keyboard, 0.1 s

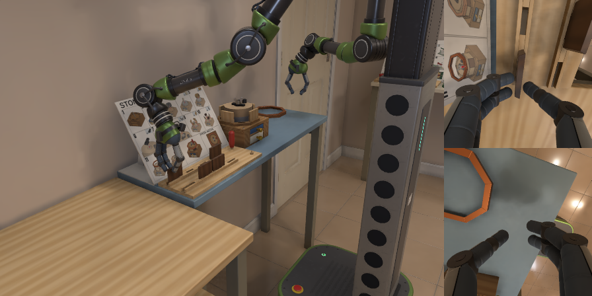R 351 425 1733, 0 100 0, 96 0 -26, 26, tips 0 -22 146, 12 20 147, -12 21 147. L -183 495 1058, 0 100 0, 80 0 -60, 13, tips 0 16 145, 12 -14 147, -12 -15 147. Base. Camera 1387, -1 38 92, 100 3 0

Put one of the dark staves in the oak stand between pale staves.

L> x9 thumb 0 -2 0 index 0 3 -1 middle 0 3 0
